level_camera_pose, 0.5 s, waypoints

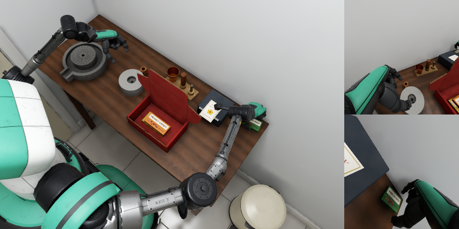R 344 1009 465, 32 93 -20, 53 0 85, 44, tips 16 6 124, 15 87 125, 7 43 74, -10 40 66, -22 39 60. L -212 840 682, 33 91 -27, -63 0 -77, 39, tips 15 -9 125, 15 -84 126, 6 -43 74, -10 -40 66, -21 -39 59. Base. Camera 1882, 0 90 44, 100 0 0
R586752366532593480553500585044t500500500i500500500m500500500r500500500l500500500 L447710420533591473437500423039t500500500i500500500m500500500r500500500l500500500 B500500500

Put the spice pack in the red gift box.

R587760368532593481553499585037t499505500i500495500m500500501r500500501l501500500 L447710420533591473437500423040m500500499
